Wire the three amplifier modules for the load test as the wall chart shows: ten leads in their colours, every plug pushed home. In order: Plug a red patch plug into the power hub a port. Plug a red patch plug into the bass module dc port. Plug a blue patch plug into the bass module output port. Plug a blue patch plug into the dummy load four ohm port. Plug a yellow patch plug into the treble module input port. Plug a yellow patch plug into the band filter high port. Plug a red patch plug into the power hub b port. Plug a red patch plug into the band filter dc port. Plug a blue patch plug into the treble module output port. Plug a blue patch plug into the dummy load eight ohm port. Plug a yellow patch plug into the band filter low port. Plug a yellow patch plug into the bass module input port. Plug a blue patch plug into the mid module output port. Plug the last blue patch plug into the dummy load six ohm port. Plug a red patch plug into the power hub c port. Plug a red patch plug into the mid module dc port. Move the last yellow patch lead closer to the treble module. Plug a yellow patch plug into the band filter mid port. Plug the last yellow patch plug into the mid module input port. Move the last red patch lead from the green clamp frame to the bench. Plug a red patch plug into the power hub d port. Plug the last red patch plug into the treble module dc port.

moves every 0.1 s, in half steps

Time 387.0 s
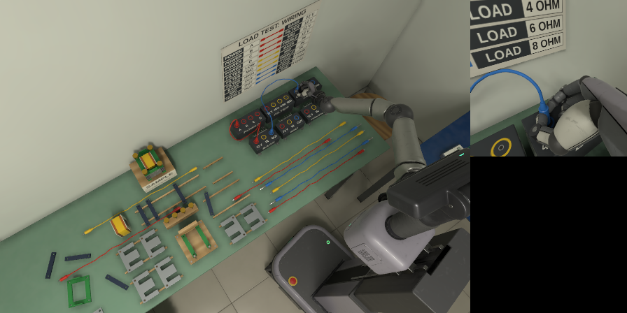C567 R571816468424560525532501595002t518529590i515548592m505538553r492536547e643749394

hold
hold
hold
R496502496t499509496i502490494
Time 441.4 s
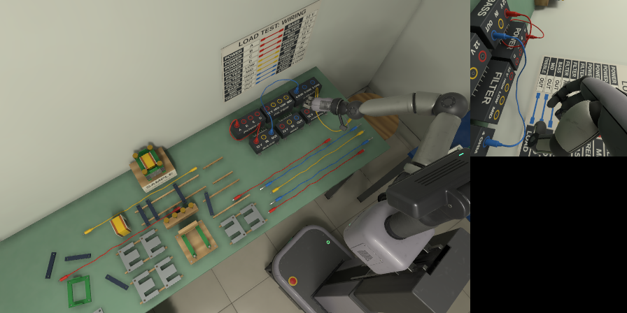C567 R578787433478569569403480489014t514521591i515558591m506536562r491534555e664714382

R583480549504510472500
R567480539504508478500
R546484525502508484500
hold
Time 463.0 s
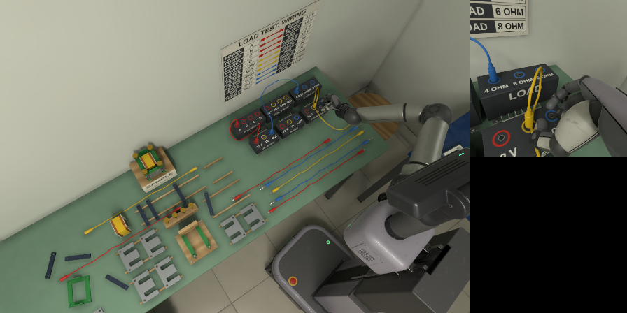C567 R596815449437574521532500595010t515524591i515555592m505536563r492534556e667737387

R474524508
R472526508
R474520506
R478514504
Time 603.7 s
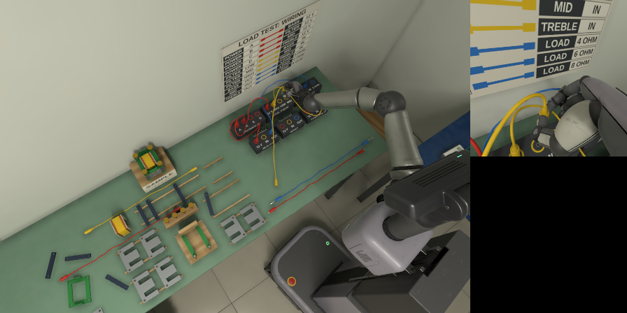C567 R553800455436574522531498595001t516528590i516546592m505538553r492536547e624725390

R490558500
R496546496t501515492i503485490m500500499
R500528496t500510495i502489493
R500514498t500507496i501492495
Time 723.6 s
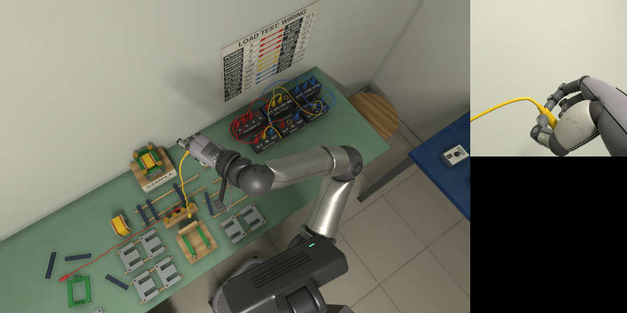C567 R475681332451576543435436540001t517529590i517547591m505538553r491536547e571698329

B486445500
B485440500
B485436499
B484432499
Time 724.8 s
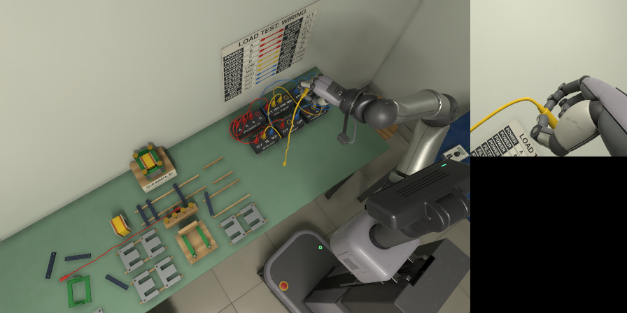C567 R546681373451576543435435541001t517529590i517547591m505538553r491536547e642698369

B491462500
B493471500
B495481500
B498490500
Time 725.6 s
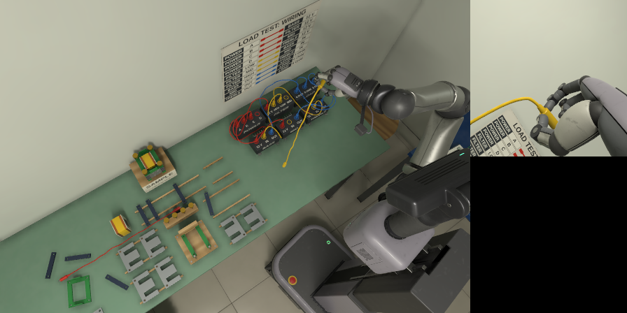C567 R556681378451576543435436540001t517529590i517547591m505538553r491536547e654698376

hold
hold
hold
hold
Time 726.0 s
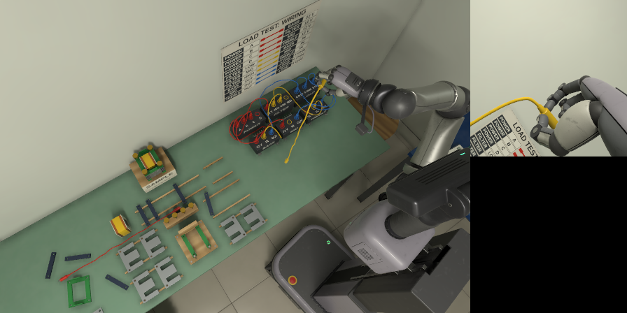C567 R556681378451576543435435540001t517529590i517547591m505538553r491536547e654698376

hold
hold
hold
hold
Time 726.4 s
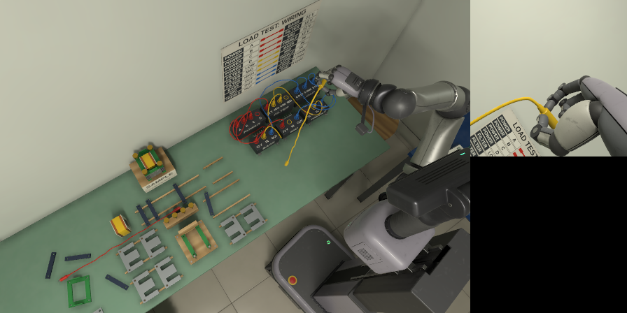C567 R556681378451576543435435540001t517529590i517547591m505538553r491536547e654698376

hold
hold
hold
R498502496
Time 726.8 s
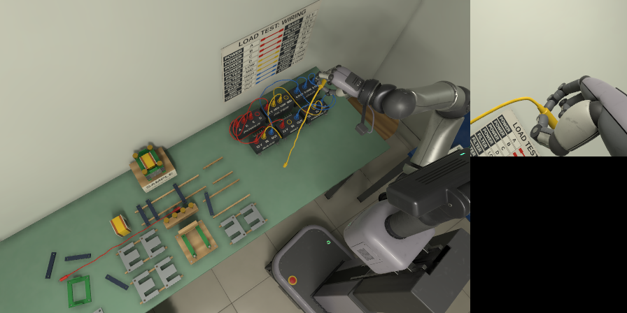C567 R556681378451576543435435540001t517529590i517547591m505538553r491536547e654698376

R500518492498502498500
R504540488496502496500
R508566484494504494500
R512588480494506492500
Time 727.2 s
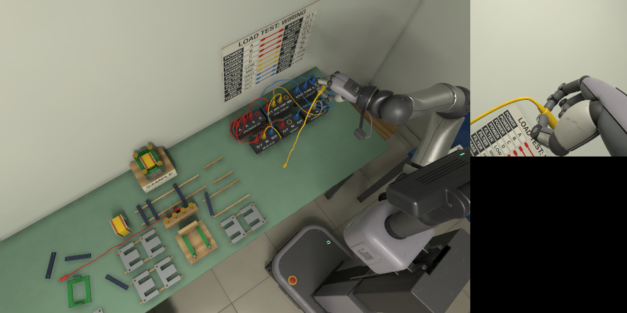C567 R557688377453578542435438543001t517529590i517547591m505538553r491536547e655699377

R510612482492508490500
R510628488490510488500
R512632506488510488500
R518624526488510488500
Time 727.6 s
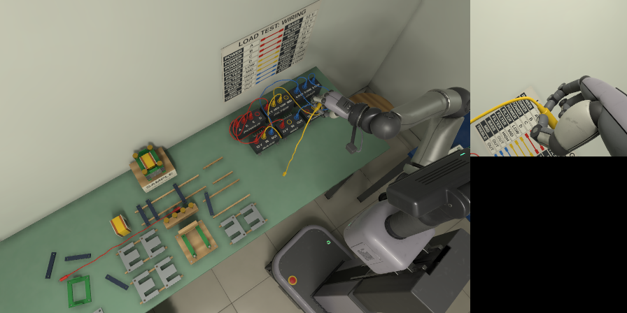C567 R559707376460582541434443549001t517529590i517547591m505538553r491536547e658703379

R531610556488510488500
R543600577488510488500
R555592593488510488500
R563588599488510488500
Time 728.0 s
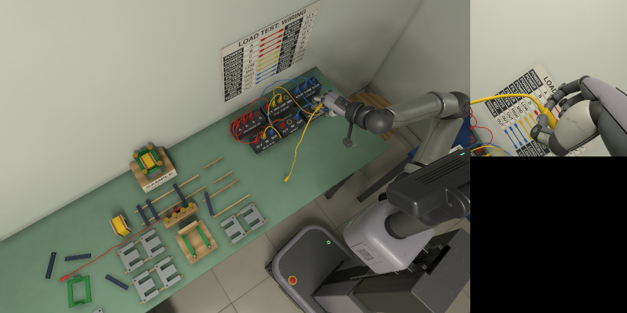C567 R566723388467587537433451556001t517529590i517547591m505538553r491536547e665713382

R571588597488510488500
R577588593488510488500
R583590587488510488500
R587592581488510488500
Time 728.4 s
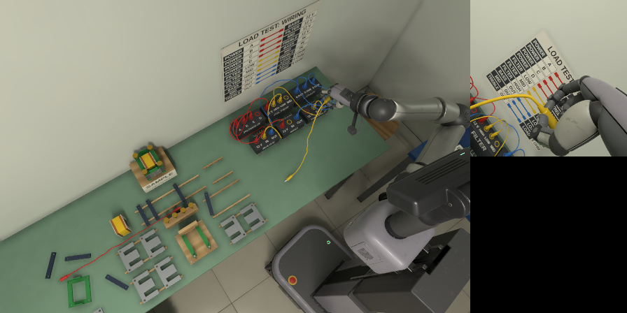C567 R576735401473591533433458562001t517529590i517547591m505538553r491536547e676727381

R593592573488510486500
R597594565488512486500
R599598555490512486500
R599602547490512488500
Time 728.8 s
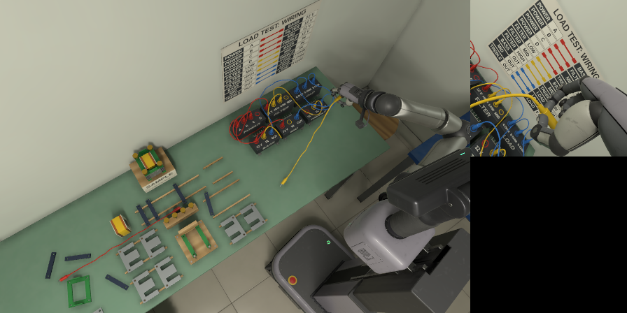C567 R593752413482594528435467568001t517529590i517547591m505538553r491536547e685742375

R594610537488510488500e551574433
R592614529488510488500e545566429
R588620521488510486500
R584624513488512486500
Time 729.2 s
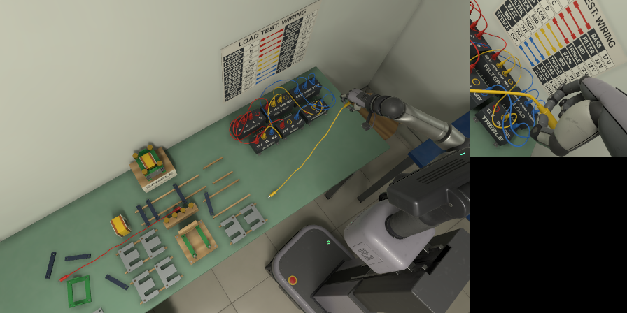C567 R608770418490597523437476574001t517529590i517547591m505538553r491536547e693754365

R576628505488512486500
R572632499488512486500
R568634495488510488500
R566636493488510488500
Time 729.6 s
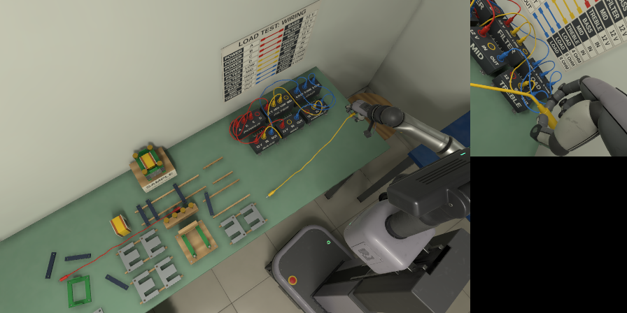C567 R620791419498599517440485579001t517529590i517547591m505538553r491536547e697759355

R562638495488510488500e513518458
R558640499488510488500e508516472
R550638503490508488500e502514486
R542632505492508490500
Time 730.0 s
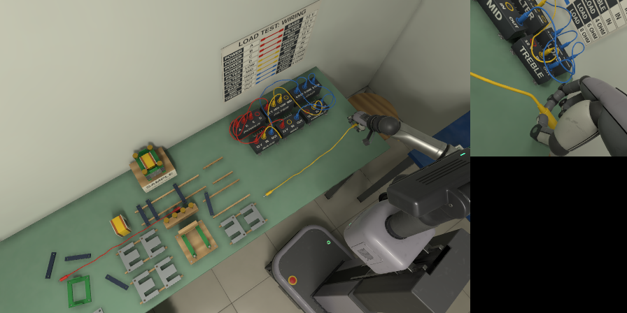C567 R629813419504599510443494582001t517529590i517547591m505538553r491536547e699762349

R530616504494506492500
R518600502
R510580500
R504564500e490514510
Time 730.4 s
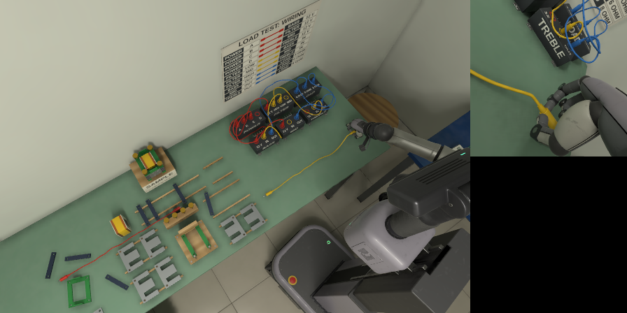C567 R632828419507599508445497584001t517529590i517547591m505538553r491536547e698763351

R500548500e492516506
R498536498t500506498i500494497
R498522498t500502499i500498499
R498512498t500499500i500501500
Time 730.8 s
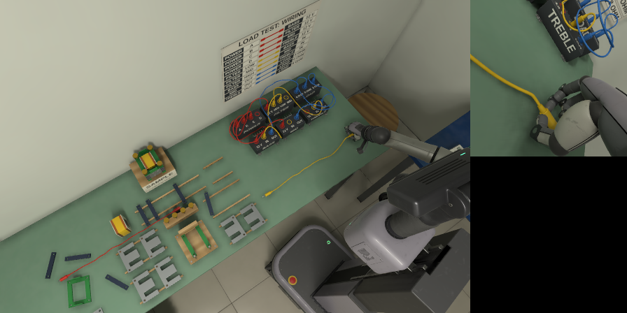C567 R632834419507599508445497584002t517528590i516548591m505538553r491536547e697765352

Rt500498500i500502500
Rt500497500i500503500
Rt500496501i500504500
Rt499496500i499506500m500499504r500499504
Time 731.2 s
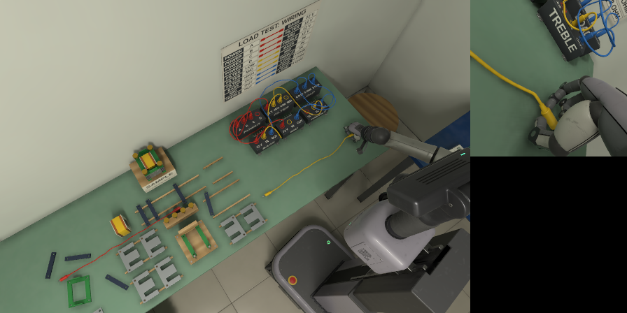C567 R632834419507599508445497584008t517524591i516552591m505537553r491536547e697765352

Rt499498500m500499506r500498505
Rt498499500i498503500m500499506r500498505
Rm500500505r500499504
R498496500m500500504r500500503
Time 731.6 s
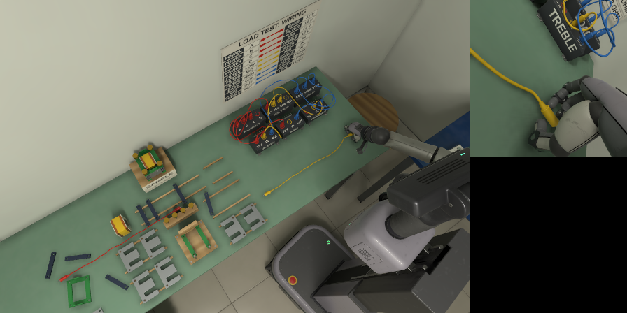C567 R632834419507599508445497584011t515523590i515556591m505536560r492533553e697765352

R496484498504500494500
R494470496508500488500
R490464494514500476500r500500501
R486466492520502468500e492504514
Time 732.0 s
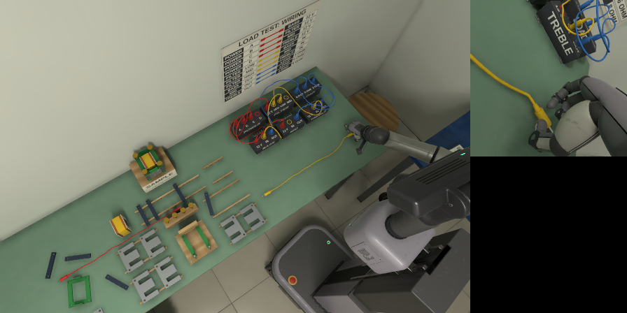C567 R632831419514598513445497583011t515523590i514556591m505536562r492534555e697765352

R482472490523502462500e486506524
R482478490527502460500e480504534
R482480490527502458500e477498546
R482480490527500458500e471492556
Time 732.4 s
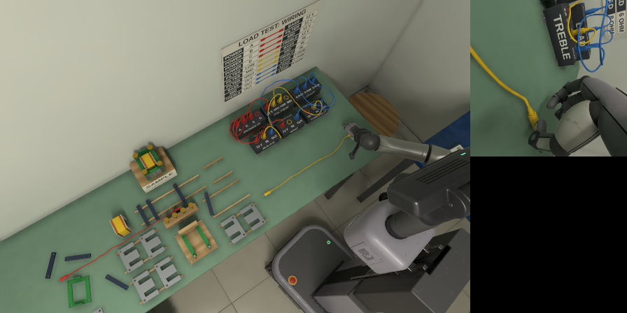C567 R630827418535590525445498584011t515523591i514556591m505536562r492534556e694765357

R484480490527502458500e467494558
R484480490527502458500e463504552
R488482490525502462500e464522534
R488484492522500466500
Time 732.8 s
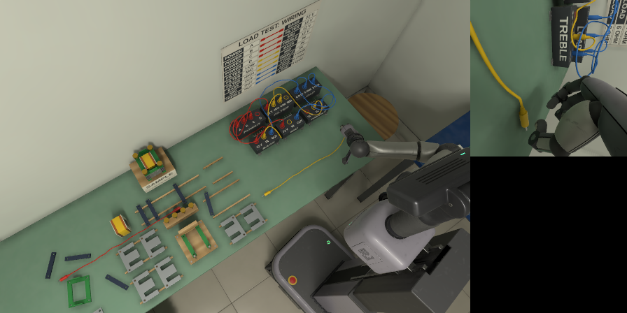C567 R629824417553576537445497584011t515523591i514556591m505536562r492534556e689766365

R492490494516500476500
R494494496
hold
hold
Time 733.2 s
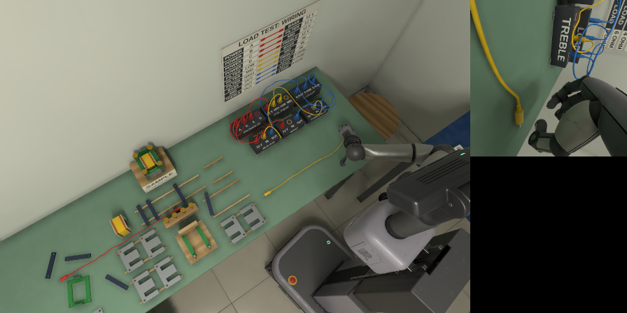C567 R628823416559569541445497584011t515523591i514556591m505536562r492534556e686770365

hold
hold
Re502510490
Re502532472
Re501556450
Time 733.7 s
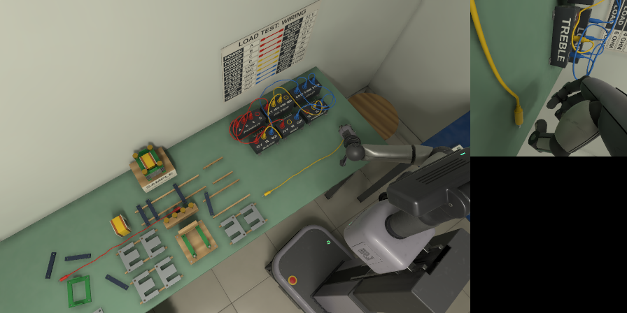C567 R628823416559569541445497584011t515523591i514556591m505536562r492534556e686771364

R498498498e497572434
Re491578426
Re483580422
Re475578418
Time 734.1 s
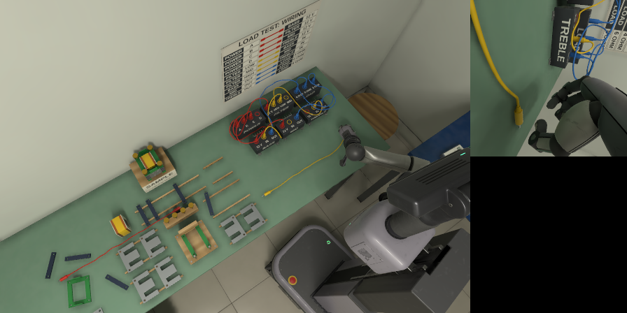C567 R628823416559570541445497584011t515523591i514556591m505536562r492534556e685783354

Re467576418
Re469560434
hold
hold
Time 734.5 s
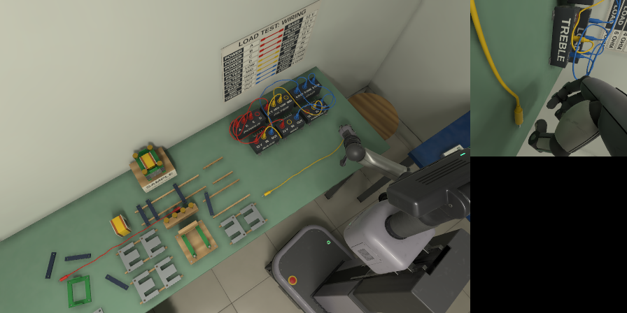C567 R628823416559569541445497584011t515523591i514556591m505536562r492534556e681793343

hold
hold
hold
Re506492508
Re518468534
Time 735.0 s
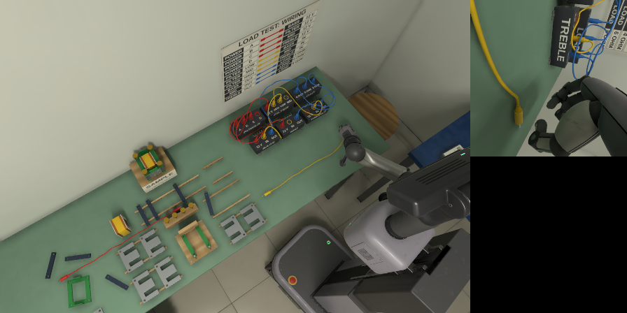C567 R628823416559569541445497584011t515523591i514556591m505536562r492534556e681793343

Re531444560
Re535424580
Re529414586
Re521410588
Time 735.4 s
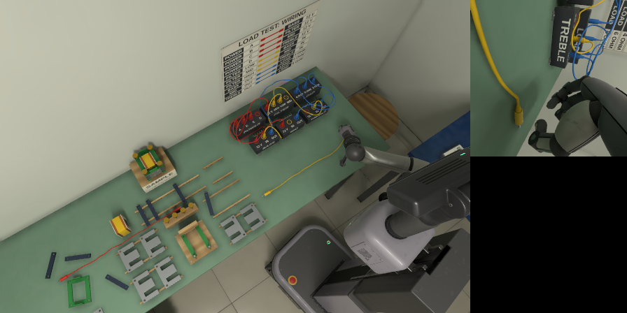C567 R628823416559569541445497583011t515523591i514556591m505536562r492534556e685784353

Re511408584
Re501410580
Re495414572
R500500500e489424562
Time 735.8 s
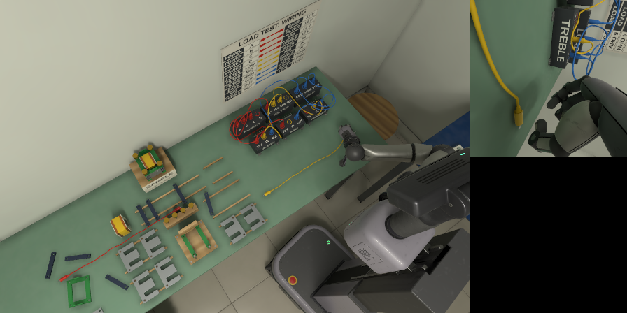C567 R628823416559569542445497583011t515523591i514556591m505536562r492534556e686770366

Re489436550
R502498500
hold
hold
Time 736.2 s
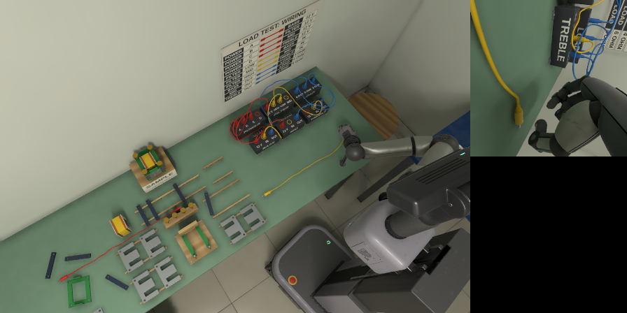C567 R628823416559569541445497584011t515523591i514556591m505536562r492534556e684762372

hold
hold
R494474504e504492500
R492448510e506484500
R486416516e510478500
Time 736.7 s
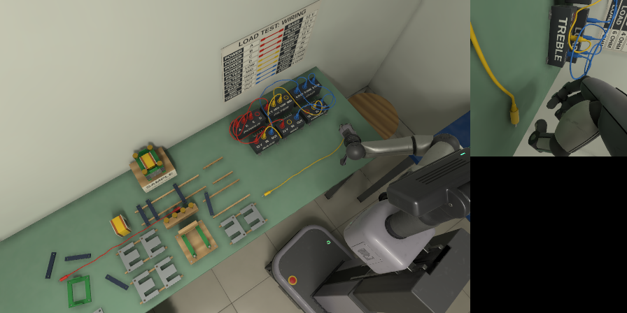C567 R628820417559569541445497584011t515523591i514556591m505536562r492534556e684761372

R484396520e508468504
R484382522e502446514
R484376524e502434518
R482376522e494436520
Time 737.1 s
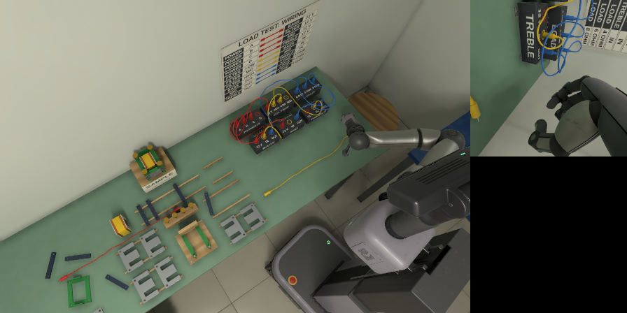C567 R626803420559569541445497584011t515523591i514556591m505536562r492534556e685754373

R480378522e496448516
R482388520e490460514
R484402516
R488434510
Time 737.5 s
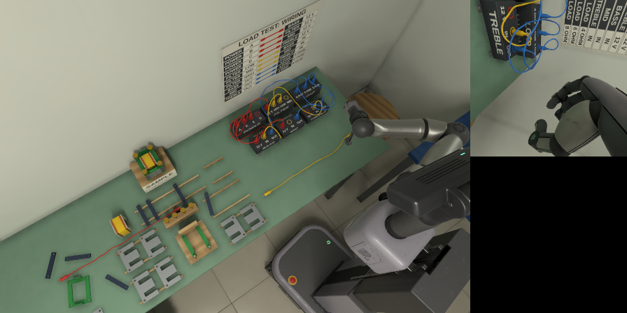C567 R623787424559569541445497584011t515523591i514556591m505536562r492534556e684747376

R494462506
hold
R498494500
hold
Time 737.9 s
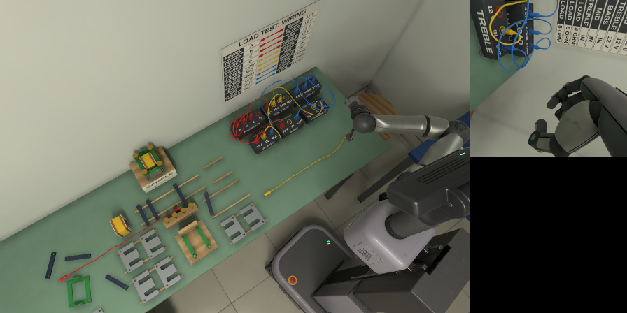C567 R623781425559569541445497584011t515523591i514556591m505536562r492534556e684745376

hold
hold
R496500498
R492500500500498500500
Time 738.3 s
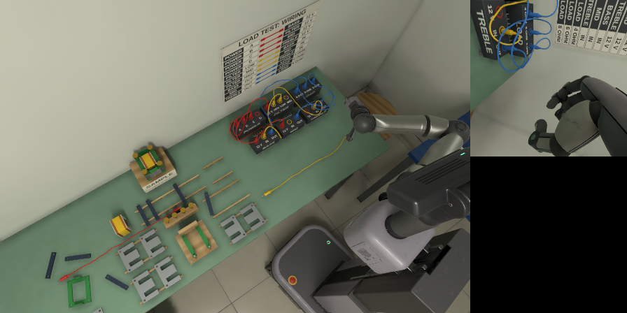C567 R622781425559569541445497584011t515523591i514556591m505536562r492534556e684745376

R484502500502496502500
R476504502504492502500
R466508502504490502500
R460512503504486502500
